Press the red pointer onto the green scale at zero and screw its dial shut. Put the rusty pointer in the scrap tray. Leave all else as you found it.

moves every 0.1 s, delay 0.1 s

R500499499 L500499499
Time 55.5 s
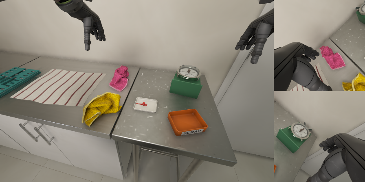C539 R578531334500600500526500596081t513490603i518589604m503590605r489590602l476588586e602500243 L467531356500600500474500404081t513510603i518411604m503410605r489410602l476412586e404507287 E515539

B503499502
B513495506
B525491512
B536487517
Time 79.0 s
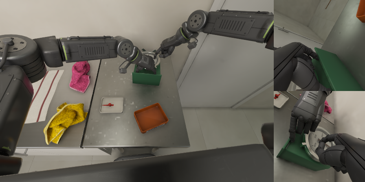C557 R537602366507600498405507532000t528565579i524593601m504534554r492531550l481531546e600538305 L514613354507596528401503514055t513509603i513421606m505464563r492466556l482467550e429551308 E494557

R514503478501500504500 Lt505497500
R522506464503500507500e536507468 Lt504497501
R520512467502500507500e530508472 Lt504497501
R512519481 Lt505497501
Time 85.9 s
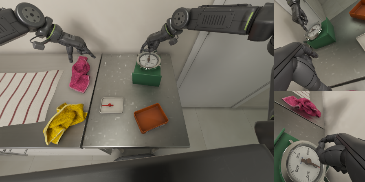C557 R520599372499600500409499541000t528565579i524592602m504534554r492531550l481531546e590535310 L442591354500600500404500471060t513511603i513413604m505464563r492466556l482467550e389542282 E494557

hold
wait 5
Ri500501499
Rt500490511i499504498m500500507r500500501
Rt498461526i497511494m500510528r500501518l501498506
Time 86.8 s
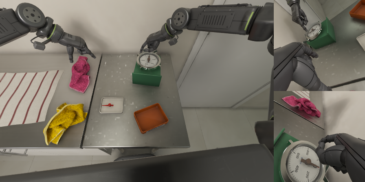C557 R520599372499600501409499541000t528565579i524592602m504534554r492531550l481531546e590535310 L443592354500600500404500471060t513511603i513413604m505464563r492466556l482467550e390542282 E494557

Rt492426521i495515490m499540542r498524543l499507531
Rt487419503i495514490m500570531r497566541l495540542
Rt488439487m499568509r497573521l492574518
Rt493467485r500553499l494565497
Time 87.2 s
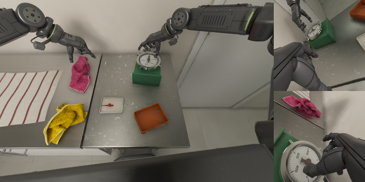C557 R520599372499600501409499541073t521502606i520606593m505568597r490552593l480537577e590535310 L443592354500600500404500471060t513511603i513413604m505464563r492466556l482467550e390542282 E494557

Rt499487491l498535484
Rt498494495r501511494l500510491
Rt499498497l500505494
Rl499504495
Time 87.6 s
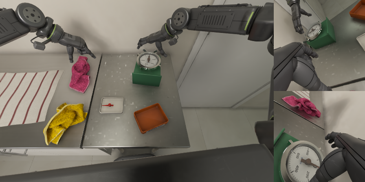C557 R520599372499600501409499541081t515469591i518610590m503610591r490606591l475602574e590535310 L443592354500600500404500471060t513511603i513413604m505464563r492466556l482467550e390542282 E494557

Rt497500499
hold
Rt499500500
Rt501500500
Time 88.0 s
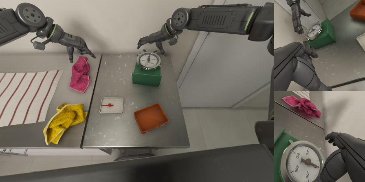C557 R520599372499600501409499541081t512469589i518610590m503611591r490611588l474605570e590535310 L443592354500600500404500471060t513511603i513413604m505464563r492466556l482467550e390542282 E494557

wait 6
R495507497t500504504i500493505m500495504r500495504l501496505
R490514495500501500500t500510508i500488509m500489508r500489508l502491510
R489519495t500511508i500491507m500489509r500489508
R492519496i500494504m500495504r500495504l501495504
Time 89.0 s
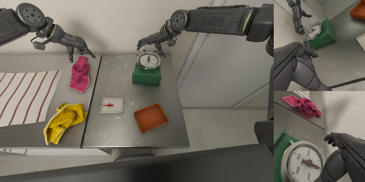C557 R518601372499600501409499541081t513472593i518604595m503606595r490606592l475601574e589536311 L442592354500600500404500471060t513511603i513413604m505464563r492466556l482467550e389542282 E494557

R496517498t500503502m500500499r500497502l500498502
R498514498t500502500i499493503m500498500
R500509498t500495497i500499501m500498502
Rt500498499m500499501r500499501
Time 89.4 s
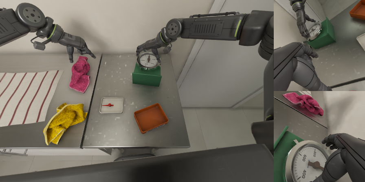C557 R516608371499600500409499542081t513480598i518598599m503601598r490599596l476595580e587539312 L443592354500600500404500471060t513511603i513413604m505464563r492466556l482467550e390542282 E494557

Rt500514505i500493502m500496501
Rt501531509i499483505m500491502
Rt500499499i500501500m500501500
Rt500503501i500498501m500501500r500494503l501495504
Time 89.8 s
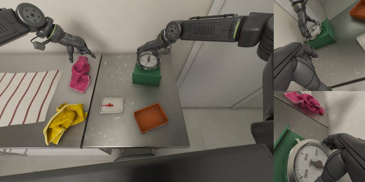C557 R516609371499600501409499542081t513484599i518594601m503596600r490599597l476596580e587539312 L442592354500600500404500471060t513511603i513413604m505464563r492466556l482467550e390542282 E494557

Rt500509503i500493502m500499500
hold
Ri499494503m500498501r500498502l500497502
Rt499507503i499496502r500498501
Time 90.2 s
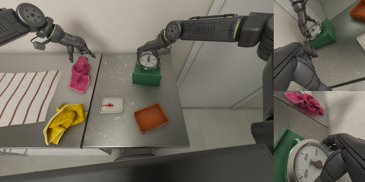C557 R516609371499600501409499542081t513484599i518594601m503596600r490593600l477591584e587539312 L443592354500600500404500471060t513511603i513413604m505464563r492466556l482467550e390542282 E494557

Rt499504502i499497502m500500501
Rt499500500i500497501
Rt499499500i500498501m500501500r500499500
Rt499499499
Ri500499500r500501500
Rt500499499m500501499
hold
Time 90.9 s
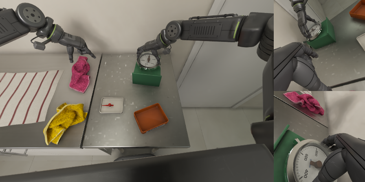C557 R516609371499600501409499542081t512481599i518595601m503597601r489594600l477589585e587539312 L443592354500600500404500471060t513511603i513413604m505464563r492466556l482467550e390542282 E494557

Ri500498502m500499501r500499500
Rt500512504i500492503m500496502r500497501l500499501
Rt500528507i499484505m500491503r500495501
Rt502544505i499475505m500487502r500494502
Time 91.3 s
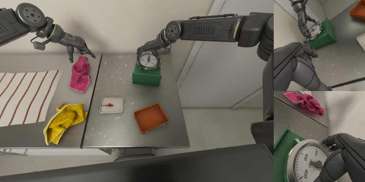C557 R516608371499600501409499542081t513483599i518594602m503596601r489593601l477589585e587539312 L443592354500600500404500471060t513511603i513413604m505464563r492466556l482467550e390542282 E494557

Rt501544504i499475505m500487502r500493502
R500500500t501543503i499474505l500499501
R500498500t500540503i499476505r501493502e497498501
R500497500t499536503i499477505m501489502e497498501
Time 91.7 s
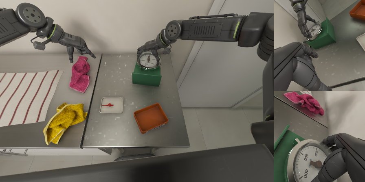C557 R516608371499600501409499542081t514485601i518593602m503594602r489592601l477588586e587539313 L442592354500600500404500471060t513511603i513413604m505464563r492466556l482467550e390542283 E494557

R500496499t498533504i499479505m501490502r501494502e499498500
R500494499500500501500t497530504i498481505m501491502e500500500
R500493499t497526504i498483505e499497500
R500490499t497521503i499485504m501492501e499497500
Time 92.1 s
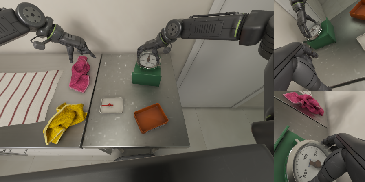C557 R516607371499600500409499542081t514486602i518595601m503595602r489593601l476587586e587538312 L443591354500600500404500471060t513511603i513413604m505464563r492466556l482467550e390542282 E494557

R500487499t496514502i499487504m501494501r502495501 Le502497502
R500487498t495509502i499490504m501496501
R500489498t495505500i499491503m501496501r502496501
Rt497502500i499494502m500497501
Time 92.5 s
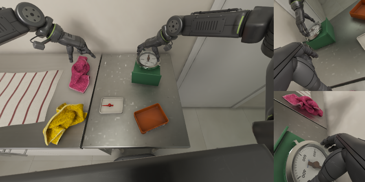C557 R516604371499600500409499542081t511490603i518591603m504594603r490591601l476587586e587536312 L442591354500600500404500471060t513511603i513413604m505464563r492466556l482467550e390541282 E494557

Rt502494498i500505498m499501500r499504499l500504497
Rm499501500
hold
hold
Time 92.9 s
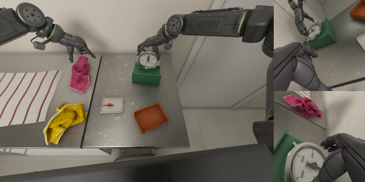C557 R516604371499600500409499542081t512486601i517592602m503593603r490593601l476591583e587536312 L442592354500600500404500471060t513511603i513413604m505464563r492466556l482467550e390541282 E494557

hold
hold
hold
hold
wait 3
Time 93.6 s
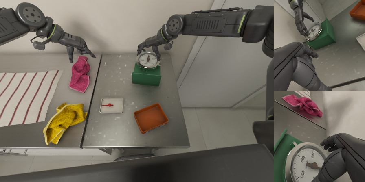C557 R516604371499600500409499542081t512486601i517593602m503593603r490593601l476591583e587536312 L443591354500600500404500471060t513511603i513413604m505464563r492466556l482467550e390541282 E494557

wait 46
R501489499t500496498i500504498m500504498r500504497l500504497 L512501498501502500500
R505479498t498493496i500507495m500508495r500508495l500507495 L524503497503504500500
R519474496500497500500m500507496 L540505497505507501500
R533476493500494499500t498496498i500504497 L550506496506509501500e517500518
R541481492500492499500t502498499 L558507496507510501500e521499521
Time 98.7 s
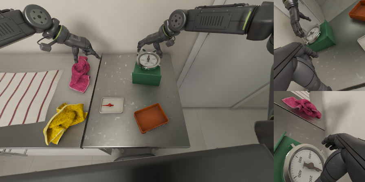C557 R520597371499600500408499540081t511480598i518599598m503600599r490600596l476597578e592534309 L452593354500600503403501477060t513511603i513413604m505464563r492466556l482467550e393541286 E494557

R541485492500492499500 L560507495507510500500e523500522
R533489494500494500500 L559507495508510500500e526500523
R523492495500495500500 L558508495507511500500e528502523
R513495496 L557508496507511500500e531502523
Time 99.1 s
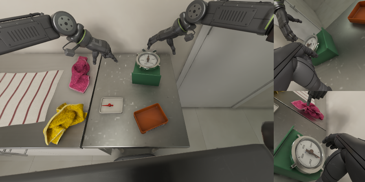C557 R532593368499600501405499532081t513479597i518600597m503601599r490601596l476598578e599535304 L472596353500599512401501489060t513511603i513413604m505464563r492466556l482467550e401541294 E494557

L558508495507511500500e534502523
L558508495508510500500
L557507495508510500500
R499499499 L553507496507509500500
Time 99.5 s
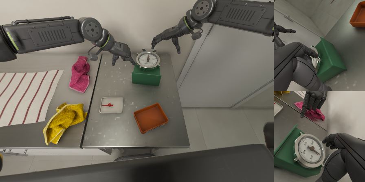C557 R535592368499600501405499530081t513479597i518600597m503601599r490601596l476598578e600535303 L490598352501598519400501501060t513511603i513413604m505464563r492466556l482467550e410541299 E494557

L547506496506508500500e535505516
L536504496505507500500e529503512
L525503497e521503508
L513501498502503499500e511503504
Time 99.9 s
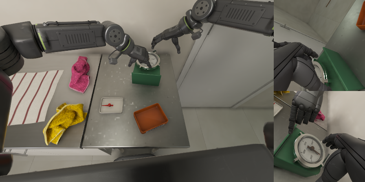C557 R534592368499600500405499530081t513479597i518600597m503601599r490601596l476598578e600535303 L508601351503596526401500512060t513511603i513413604m505464563r492466556l482467550e423542305 E494557

L505500498
hold
hold
hold
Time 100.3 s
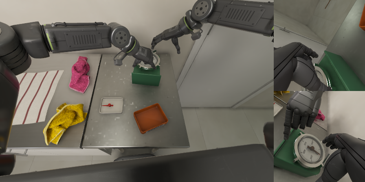C557 R534592368499600501405499530081t513479597i518600597m503601599r490601596l476598578e600535303 L510601351504596527401500514060t513511603i513413604m505464563r492466556l482467550e425542306 E494557

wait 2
L498499499
hold
L498499499
hold
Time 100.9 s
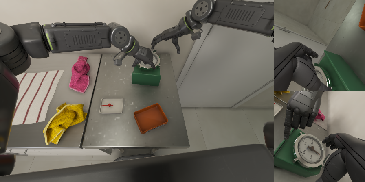C557 R535592368499600500405499530081t513479597i518600597m503601599r490601596l476598578e600535303 L510601351504596527401500514060t513511603i513413604m505464563r492466556l482467550e424542306 E494557

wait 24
Rt502501501i500501500
Rt523516505i501506497m500504500r500501499
Rt546541500i502509495m500513497r499506497l499501499
Rt551566485i504513491m500520493r498512493l496502498
Rt528580468i504514488m501520490r497514491l492504496
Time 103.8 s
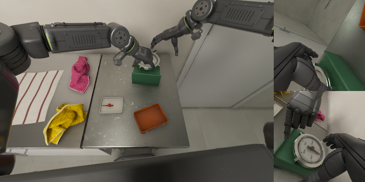C557 R535592368499600500405499530081t536493602i518605595m503606598r489603595l476598578e600535303 L510601351504596527401500514060t513511603i513413604m505464563r492466556l482467550e424542306 E494557

Rt493572465m501515490r497514490l492502497
Ri501507493
Rt485518492i500502498m500503497l498500499
Rt491502502i501495505m500487510r499496503
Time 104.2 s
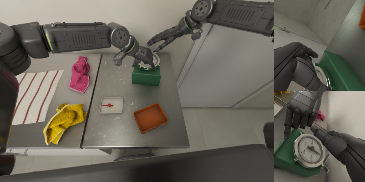C557 R535592368499600500405499530032t559579566i522619583m504628587r486620583l468601575e600535303 L510601351504596527401500514060t513511603i513413604m505464563r492466556l482467550e424542306 E494557

Rt492493510i502490510m500441519r501463519l500490507
Rt486488513i502480515m500411491r505423505l507453512
Rt480486511i502482512m501425459r506419466l513432489
Rt481490506i501488507m500463450r504448451l512445466
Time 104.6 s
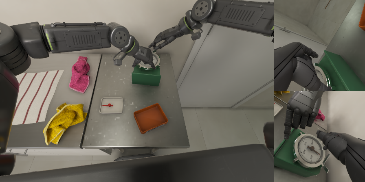C557 R535592368499600500405499530000t545577574i524610592m504571604r488582601l469586584e600535303 L510601351504596527401500514060t513511603i513413604m505464563r492466556l482467550e424542306 E494557

Rt489494502i500492504l509475463
Ri499494503l504497480
Rt500499499m500500497r500500495
Rt500498500r500501496l500501496
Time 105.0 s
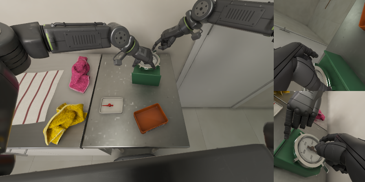C557 R535592368499600500405499530000t528567579i524595601m504534555r492530553l481530550e600535303 L510601351504596527401500514060t513511603i513413604m505464563r492466556l482467550e424542306 E494557

hold
Rt500499500r500501499
hold
hold
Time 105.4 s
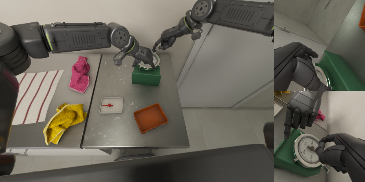C557 R535592368499600500405499530000t528566579i524593602m504534554r492532549l481531546e600535303 L510601351504596527401500514060t513511603i513413604m505464563r492466556l482467550e424542306 E494557

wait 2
R502506492
R507513484500500499500 L499501499
R513522476 L499510502
R515526472 L500519504
R514527475499500500500e514508488 L500524505
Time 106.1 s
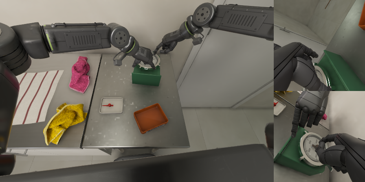C557 R537596364500600501405500530000t528566579i524593602m504534554r492532549l481531546e603536301 L510602351504596527401500514060t513511603i513413604m505464563r492466556l482467550e424543306 E494557

R510526482 L500525504
R504524490 L499523502
R500523495 L499521501
R498520498 L499519500e505509501
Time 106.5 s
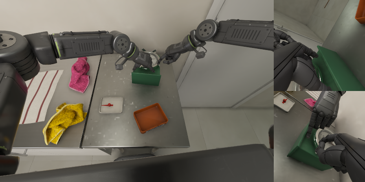C557 R541605357500600500405500530000t528566579i524593602m504534554r492532549l481531546e607539297 L510611353504596527401500514060t513511603i513413604m505464563r492466556l482467550e426549307 E494557

R498516500 L499517499e505507501
R499510500 L499513498e504506501
L499512499500500501500e502508500
Lt504498501i503498500
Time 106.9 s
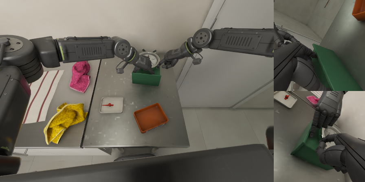C556 R541611358500600500405500530000t528566579i524593602m504534554r492532549l481531546e607542300 L510615354505596528401501513061t509512603i510412604m505464563r492466556l482467550e427551308 E494557

Lt505498501i504498500
Lt506498501i505499500
L499511501t507497502
Li506501501
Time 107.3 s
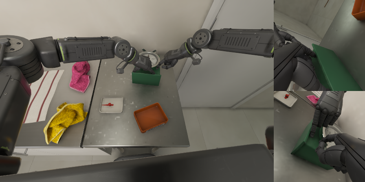C556 R541612358500600500405500530000t528566579i524593602m504534554r492532549l481531546e606542300 L510615354504596528401501513063t509512602i510409603m505464563r492466556l482467550e427551308 E494557

R499500502 Lt507496502i506503502
Lt508496502i506503502
Li506504502
R500500502 Lt508496502
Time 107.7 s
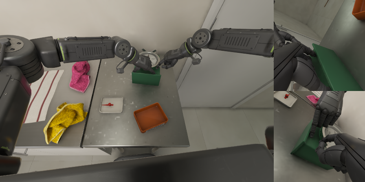C556 R540612359500600500405500530000t528566579i524593602m504534554r492532549l481531546e606542300 L510615355504596528401500513063t510512603i511408603m505464563r492466556l482467550e427551308 E494557

Li506505503
Lt508495502
Lt509495502i507506503
R499500501 Lt509494502i506506503
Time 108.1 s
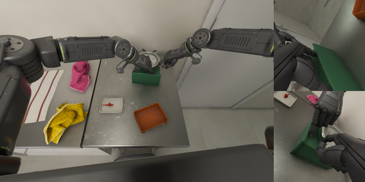C556 R540612359500600500405500530000t528566579i524593602m504534554r492532549l481531546e606542300 L510614355504596528401500513063t511512602i512409603m505464563r492466556l482467550e427551308 E494557

R497500502
R500500507 Li506507503
R507499514 Lt509493502
R513500522
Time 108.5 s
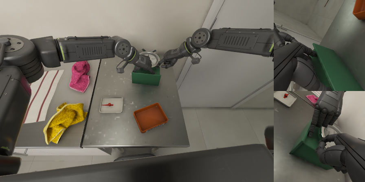C556 R540612359500600500405500530000t528566579i525592602m504534554r492532549l481531546e606542301 L510614355504596528401500513063t512512602i512409603m505464563r492466556l482467550e427551308 E494557

R515500528 Lt509492503i506508503
R512500533
R506499536i498503499 Li506509503
R500499536500501499500i498504499e475505519 Lt509491503
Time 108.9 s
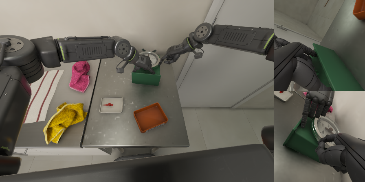C556 R545612368500600500405500530000t528566579i525590603m504534554r492532549l481531546e603545303 L510614355504596528401501513063t512512603i513409603m505464563r492466556l482467550e427551308 E494557

R494499534500501498500e471504521 Li506510504
R490498530500501497500i498505498e470502520
R488498523500501496500e473500517 Lt509490503i506511504
R490498515i499505498
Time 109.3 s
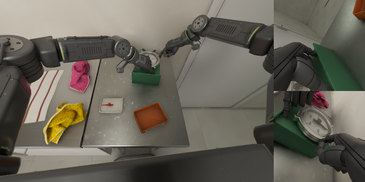C557 R545611379501600499405502530000t528566579i524590603m504534554r492532549l481531546e594547310 L510614355504596528401501513063t512512603i513409603m505464563r492466556l482467550e427551308 E494557

R494498508500500498500i500505498 Lt509490503
R497499503i500505498 Li505511504
Ri501504498 L498512498t509489503i505512504
hold
